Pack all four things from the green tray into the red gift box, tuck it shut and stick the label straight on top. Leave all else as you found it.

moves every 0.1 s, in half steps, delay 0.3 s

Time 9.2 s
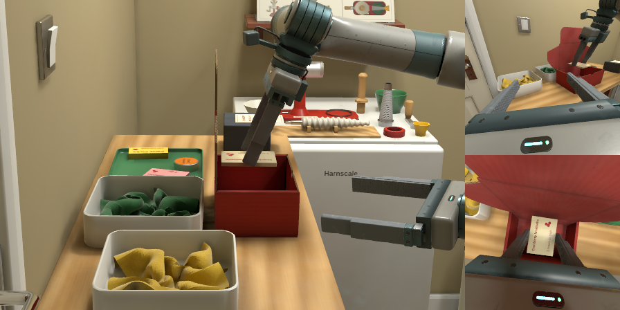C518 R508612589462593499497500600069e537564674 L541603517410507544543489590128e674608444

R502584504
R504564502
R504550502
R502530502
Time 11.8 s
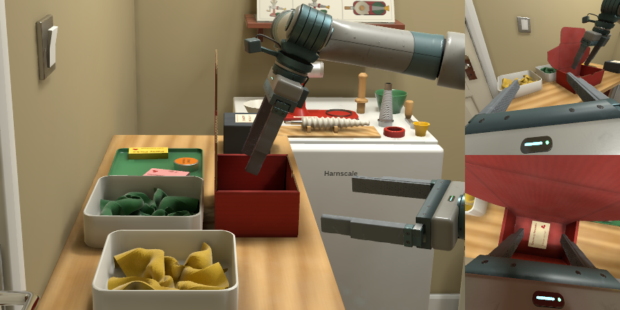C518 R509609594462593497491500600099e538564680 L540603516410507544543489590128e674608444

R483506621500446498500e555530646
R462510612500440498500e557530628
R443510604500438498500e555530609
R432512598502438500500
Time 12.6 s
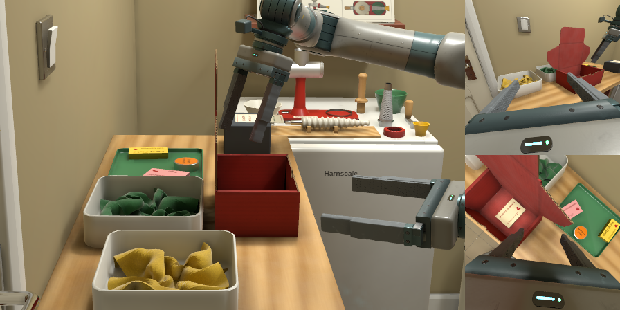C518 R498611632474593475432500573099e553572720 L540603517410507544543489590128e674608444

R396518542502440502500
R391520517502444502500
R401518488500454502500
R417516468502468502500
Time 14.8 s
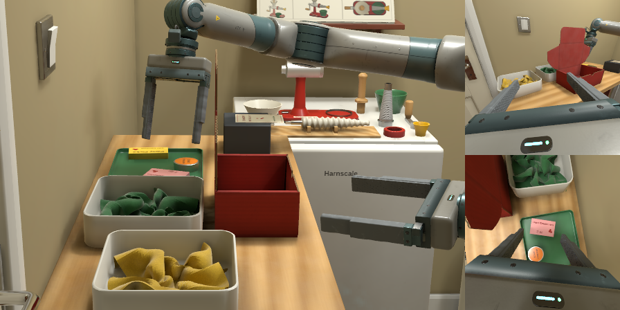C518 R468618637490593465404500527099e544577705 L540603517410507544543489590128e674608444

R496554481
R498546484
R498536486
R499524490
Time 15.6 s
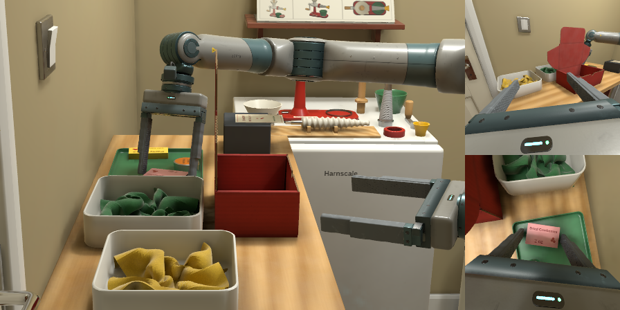C518 R466635631491593465404500527099e543584701 L540603517410507543543489590128e674608444

R502498500500500500497
hold
R502498500500500500497
hold
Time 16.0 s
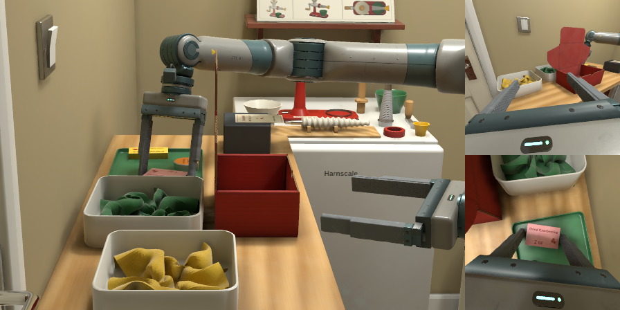C518 R466635630490593465404500527093e543584701 L540603517410507544543489590128e674608444

R502498502500500500497
hold
R502498502500500502497
hold
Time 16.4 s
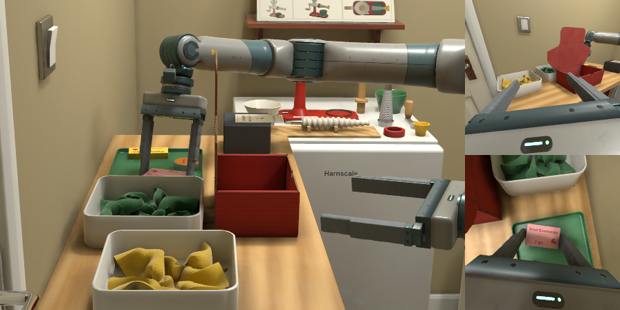C518 R466635630491593465404500527087e543584701 L540603517410507543543489590128e674608444

R502498500500500500497
hold
hold
R502498500500500500497
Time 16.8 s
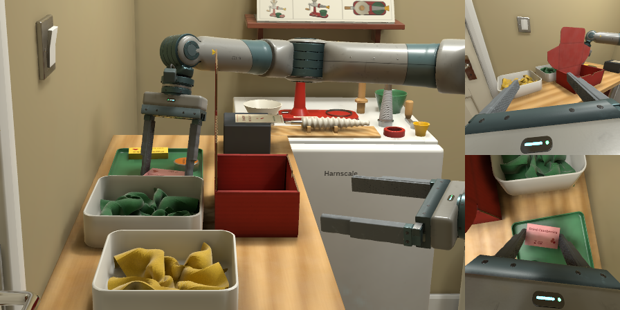C518 R466635631490593465404500527084e543584701 L540603517410507544543489590128e674608444

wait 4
R504498502
hold
hold
hold
R502468502e497478494
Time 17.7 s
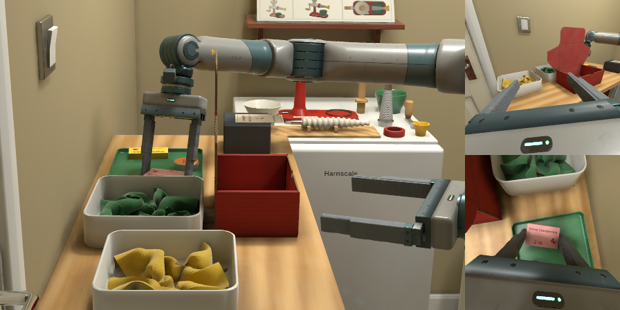C518 R466635630491593465404500527083e543584701 L540603517410507544543489590128e674608444

R504436502
R507398511500504502500
R517384524500508500500
R536400553500520500500
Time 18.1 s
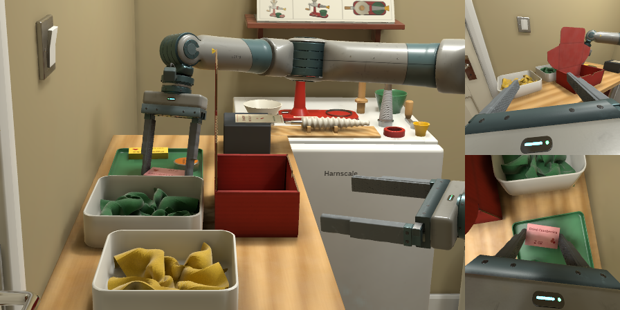C518 R466630631490593465404500527083e543581701 L540603517410507543543489590128e674608444

R557430577500532500500
R585460581500540500500
R607476563498544500500
R625482533498546500500
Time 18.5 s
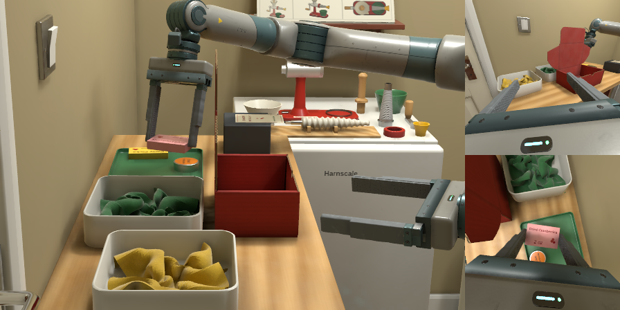C518 R472614640486593467408500539083e546574709 L540603517410507544543489590128e674608444

R632486506500546498500
R622486475500546498500
R605488450500548498500
R580490425498548498500e478480469
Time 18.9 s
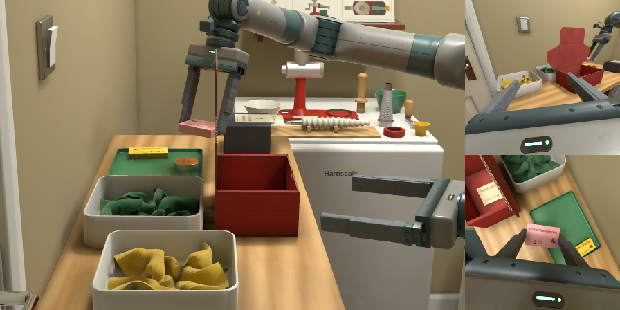C518 R492611645477593472422499562083e558574727 L540603517410507544543489590128e674608444

R560492407498548498500e457476440
R541492392500548498500e440472412
R530492385500548498500
R519492379500548500500
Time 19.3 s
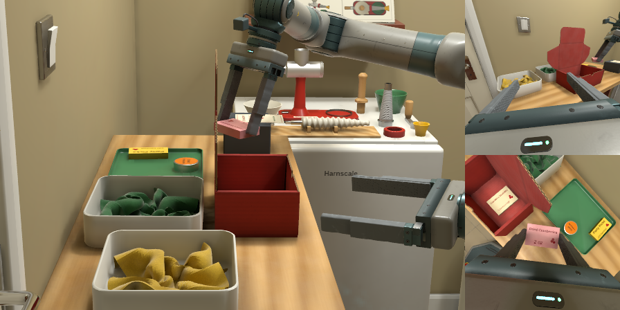C518 R505610633470593479442500582083e556571725 L540603517410507543543489590128e674608444

R513492375500548500500
R507492372498548500500
R504492370498548500500
R499494375500546500500
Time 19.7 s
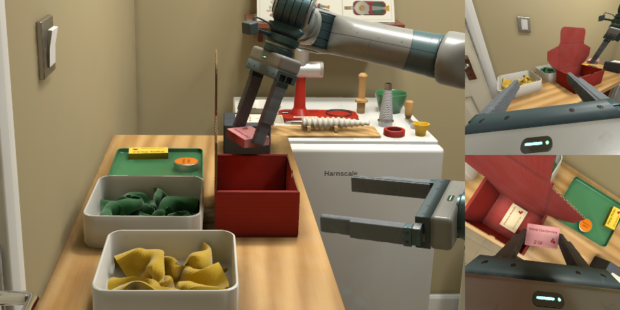C518 R508609613466593489467500595083e545567705 L540603517410507543543489590128e674608444

R497494389500540502500
R499496425500526502500
R500496464
hold
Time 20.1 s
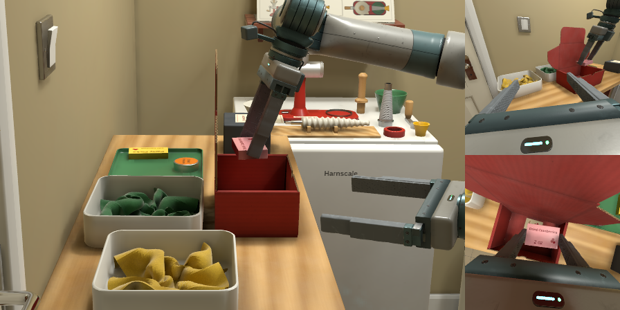C518 R508608594465594497490500600083e538563680 L540603517410507543543489590128e674608444

hold
hold
hold
R502526502e498512500
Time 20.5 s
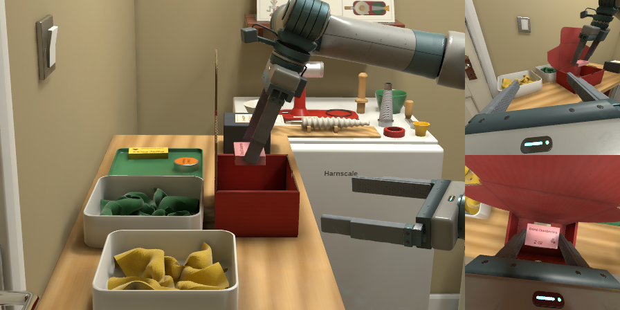C518 R508608590464593499496500600083e537562674 L540603517410507543543489590128e674608444

R502554502e496528502
R502584504e495542507
R502594502
R502590504
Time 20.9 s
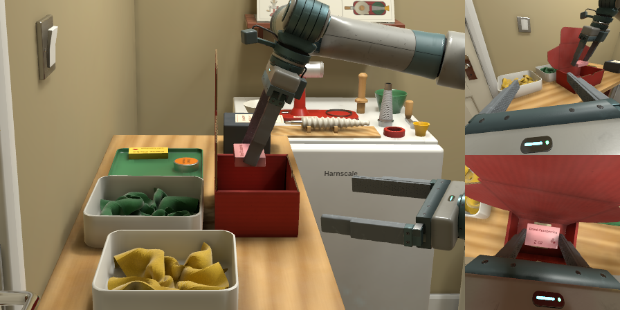C518 R508614589464593499496500600083e537564674 L541603517410507543543489590128e674608444

R502576502
R502558502
R504544502
R502526502
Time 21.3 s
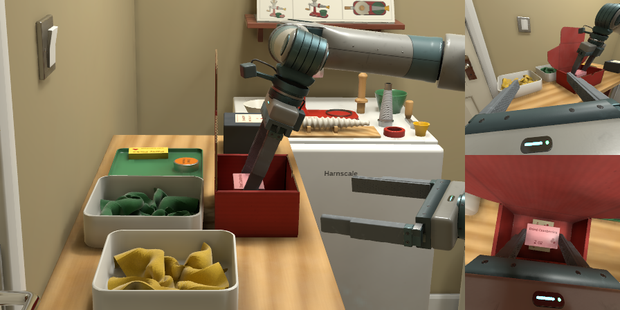C518 R508627590464593499496500600083e536572675 L540603517410507544543489590128e674608444

R502512502500502500515
hold
hold
hold
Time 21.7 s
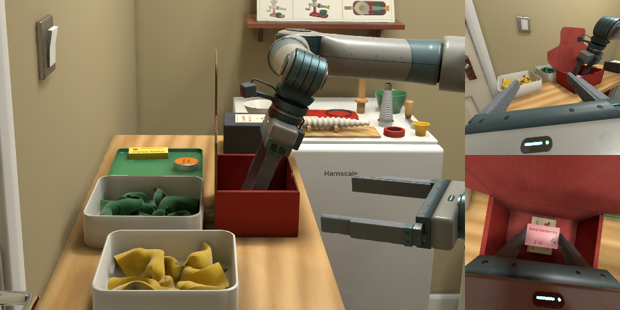C518 R508633590464593499496500600092e536575675 L540603517410507544543489590128e674608444

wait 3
R502470502
R502440502
R502402502
R503382506500500500504
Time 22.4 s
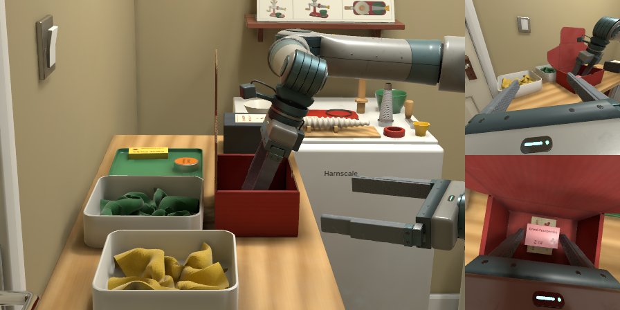C518 R508633590464593499496500600098e536575675 L540603517410507544543489590128e674608444

R506382531500506500500
R508400563500512502500e515440540
R514434600502520502500e525440578
R517466625502524502500e531454596
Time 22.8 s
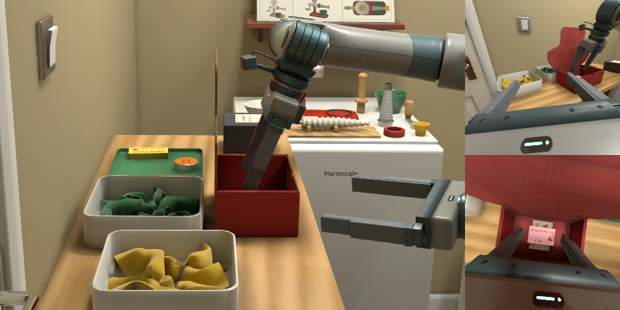C518 R508615590464593499497500600102e537566675 L540603517410507544543489590128e674608444

R519488639502526502500e533478607
R519496641502528500500e535492607
R517498643502528500500e544482606
R515498643504532500500e546484600
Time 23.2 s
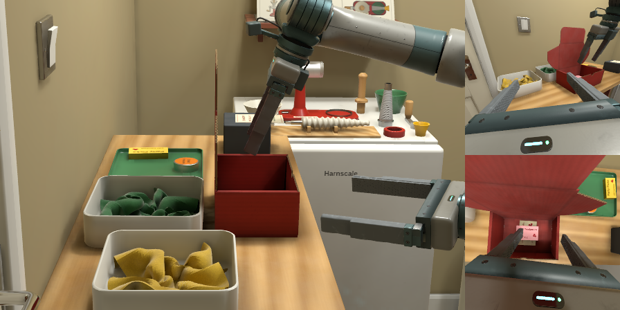C518 R510607609463593504509499600102e541558690 L540603517410507544543489590128e674608444

R503500643504536502500e547494594
R489502642504542502500e542508584
R465504635503548504500e537500563
R443508624505556505500e525492539
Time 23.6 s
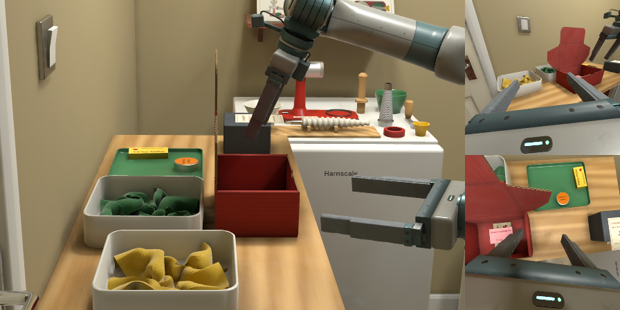C518 R512607636463592513530498595102e549556708 L540603517410507544543489590128e674608444

R417510603505562505500e504492502
R398512580505564505500e484494470
R382514556505564505500e469484440
R374516539507562507500e458486416
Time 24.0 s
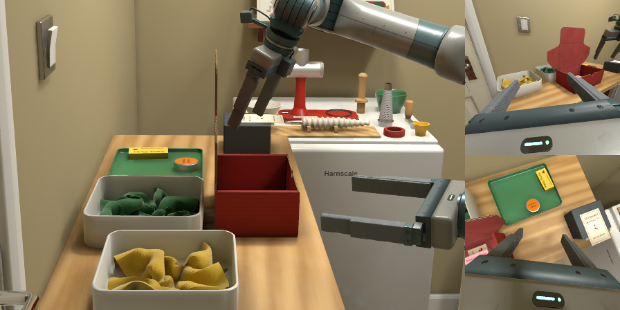C518 R503608654467591525555497583102e554555717 L540603517410507543543489590128e674608444

R372516529507562507500e448496395
R374518523507560509500e446506383
R385518518505556509500e448516379
R395520515505552509500
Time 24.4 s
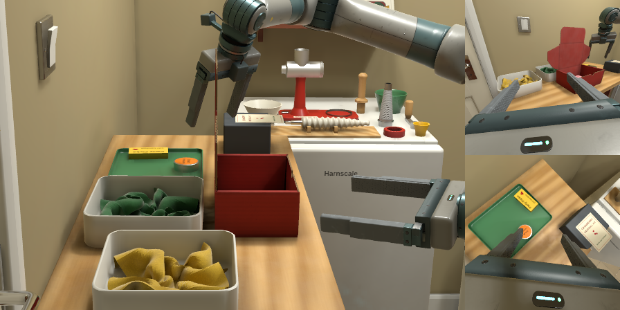C518 R480612663479589540584496554102e548554706 L540603517410507543543489590128e674608444

R408518511505546507500
R425516507505538507500
R439514503503530504500
R447512502503526504500
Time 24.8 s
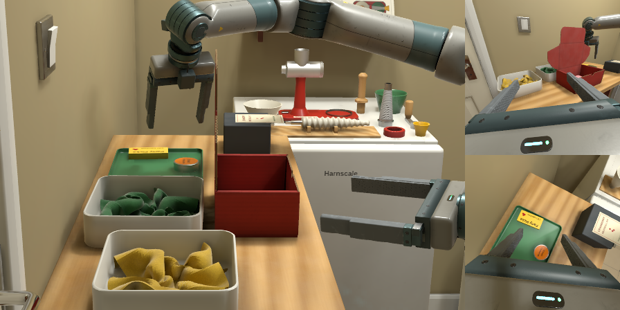C518 R464615665488588546596498528102e540557686 L540603517410507543543489590128e674608444

R462510501502518504500
R480508500502510504500
hold
hold
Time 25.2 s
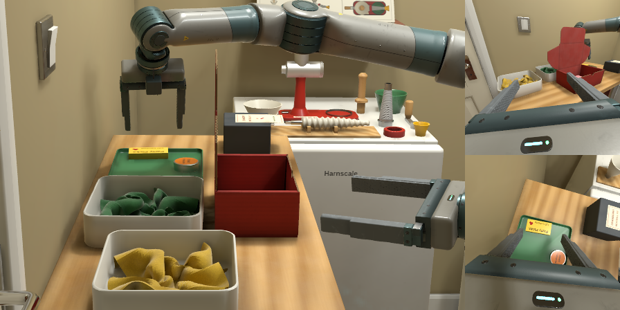C518 R454617666495587549599499512102e537562666 L540603517410507543543489590128e674608444

hold
hold
hold
hold
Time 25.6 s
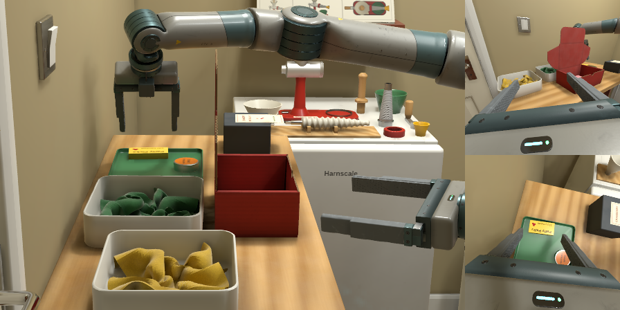C518 R453617666495587549599500510102e536563663 L540603517410507544543489590128e674608444

hold
R504498500
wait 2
R503518512
R501538522
R500556534500498500500
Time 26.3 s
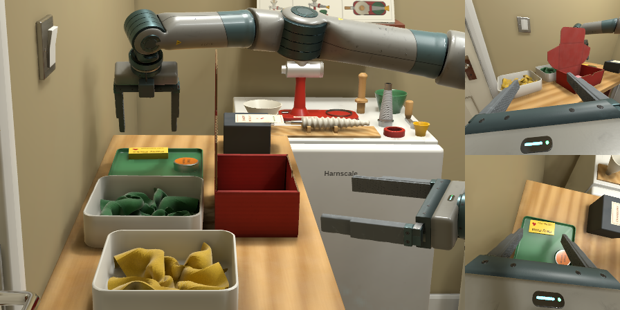C518 R453618666495587550599500510102e536563663 L540603517410507544543489590128e674608444

R499560540
R500556536
R502552532
R501544526
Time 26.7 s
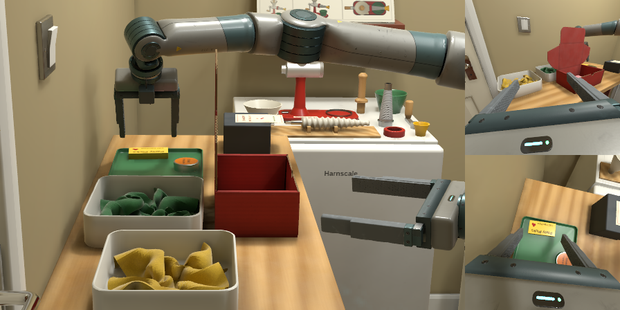C518 R452624669495587550599500511102e536566668 L540603517410507544543489590128e674608444

R501536522
R502524516
hold
hold
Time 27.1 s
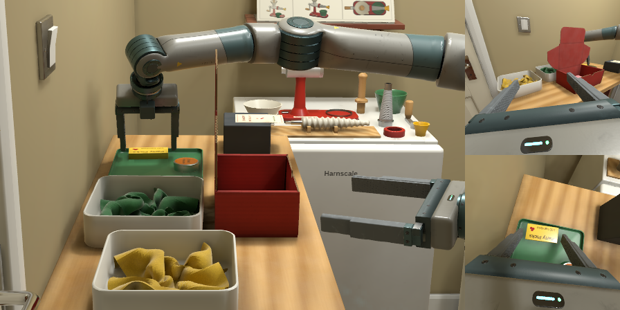C518 R452633674494587550599500511102e536571671 L540603517410507544543489590128e674608444

R504498500500500500497
hold
R504498500500500500497
R504498502500500500497
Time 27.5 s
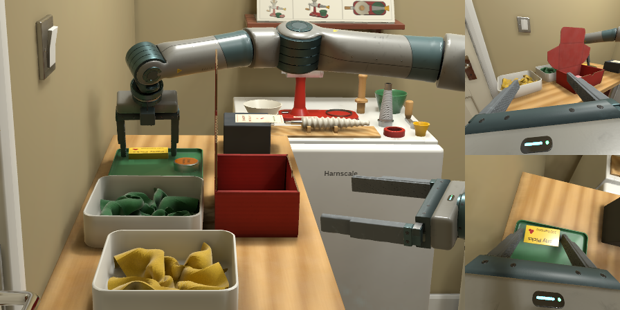C518 R452635676494587550599500511102e536571672 L540603517410507543543489590128e674608444

R504498502500500500497
R502498502500500500497
R502498500500500500497
R504498500500500500497
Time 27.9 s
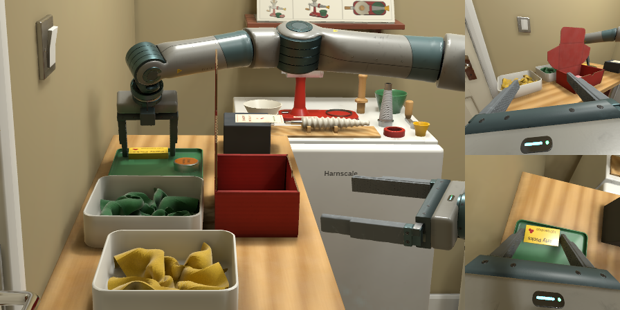C518 R452635676495587550599500511095e536571672 L540603517410507544543489590128e674608444

R504498500500500500497
R504498502500500500497
hold
R504498500500500500497
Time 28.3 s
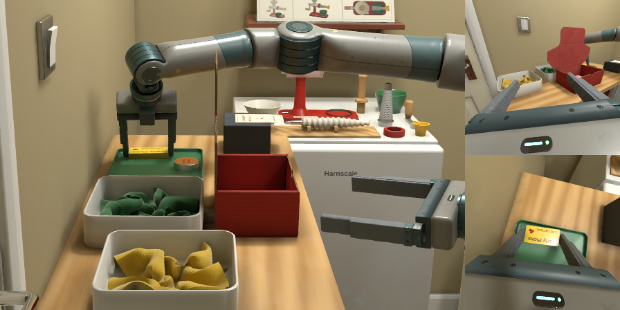C518 R452635675495587550599500511090e536572672 L540603517410507544543489590128e674608444

hold
hold
R504498502500500500497
hold
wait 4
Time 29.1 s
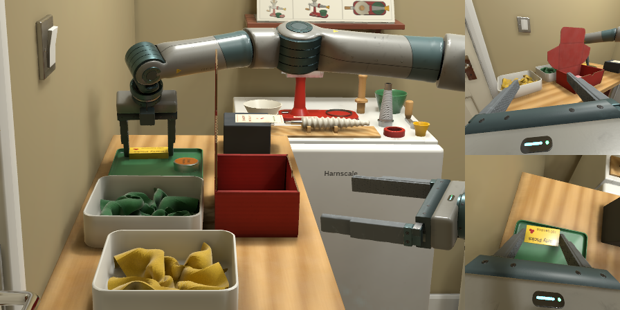C518 R452635676495587550599499511088e536572671 L540603517410507544543489590128e674608444

R504496502
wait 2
R504470502
R506440501
R512404499500496502500
R525388497500492502500
R541400495500486500500
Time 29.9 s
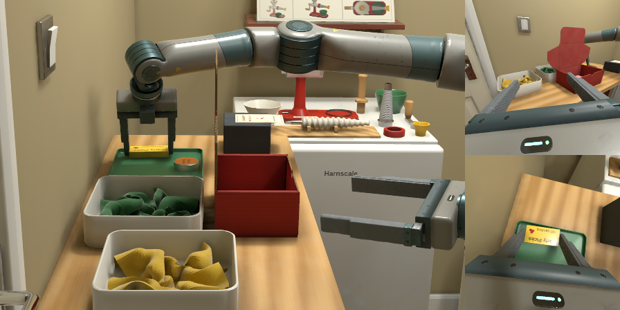C518 R452631676495587550599499511088e536570671 L540603517410507544543489590128e674608444

R559424493500480500500
R572446491498474498500
R585460484498470500500
R598472476498464498500
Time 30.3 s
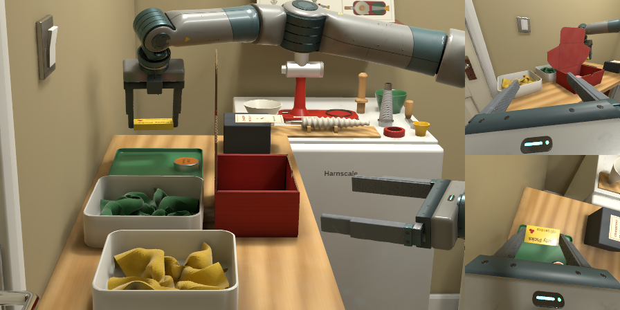C518 R459614674490586549598500520088e539559682 L540603517410507544543489590128e674608444

R609480463500460500500
R616486454500456498500e539476577
R620490444500456498500e541460561
R620496438498454498500e535464547
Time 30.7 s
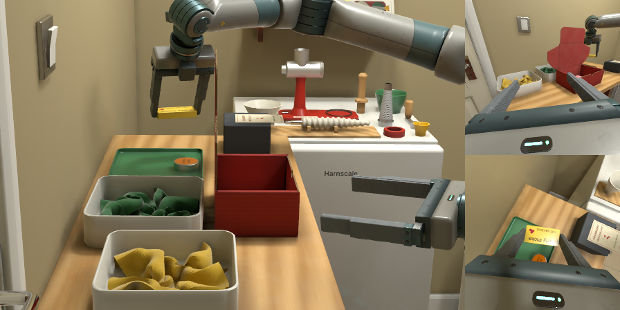C518 R472609671480586546593501538088e546554700 L540603517410507544543489590128e674608444

R613498431498454498500e525474529
R604500422498454496500
R587500412500454496500
R570500402500454498500
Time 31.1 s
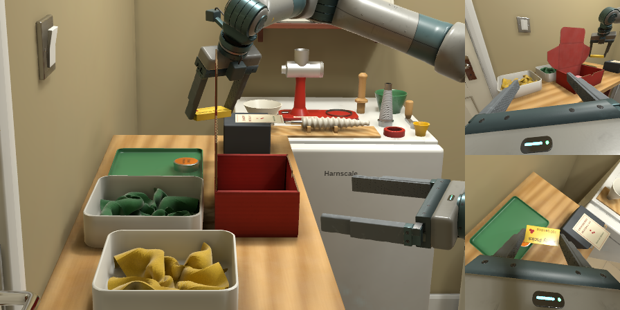C518 R494608660467586539577501564088e552548710 L540603517410507544543489590128e674608444

R554500390500452498500
R541500382498452498500e478486447
R531500377498452498500e475484437
R521498374498454498500e474486430
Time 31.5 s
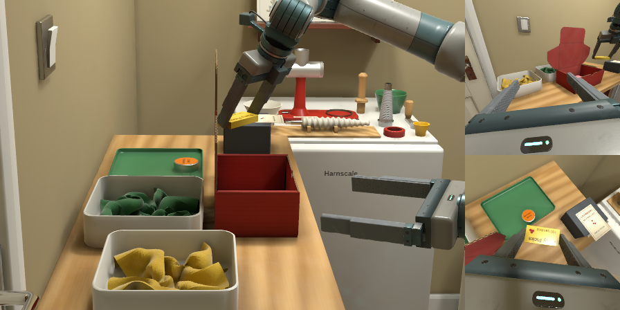C518 R504608646459586530560500580088e552546708 L540603517410507544543489590128e674608444

R516498369498454500500e473490424
R508498366498454500500e473494420
R503498363498452500500e476496418
R499498361500452500500e474506418
